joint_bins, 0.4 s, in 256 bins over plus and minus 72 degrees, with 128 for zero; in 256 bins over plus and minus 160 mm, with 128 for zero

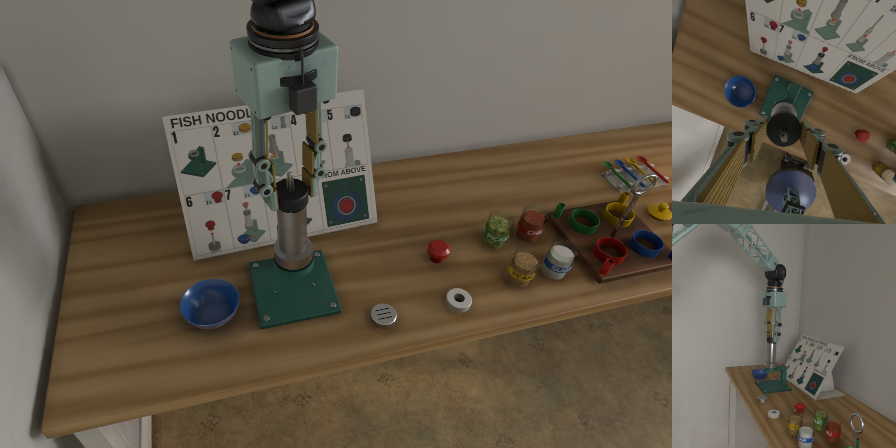R joints -29 42 80 0 58 -167, 809 433 287, 0 0 -100, 28 -96 0, 57. Torso joints 159. Camera 214 533 802, 68 -21 -70, -26 -97 3

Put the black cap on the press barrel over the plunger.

128 129 129 128 126 128 65 128
